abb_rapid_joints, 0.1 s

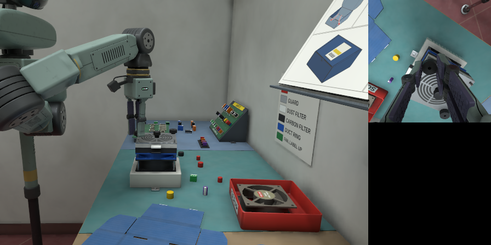R joints 82 104 -54 128 -56 107 -154, 517 -73 172, 0 0 -100, -50 86 0, 23. Torso joints 567. Base. Camera 592 -880 366, 7 98 -21, 100 -6 3
MoveAbsJ [81.7,103.6,-54.2,128.0,-55.9,107.4,-154.0], vmax, fine, tool0;
g_MoveTo 23.3;
Set_torso [566.9];
Set_base [0.0,0.0,0.0];

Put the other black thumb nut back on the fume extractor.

MoveAbsJ [81.7,103.3,-54.5,128.6,-56.3,107.1,-153.7], vmax, fine, tool0;
g_MoveTo 14.3;
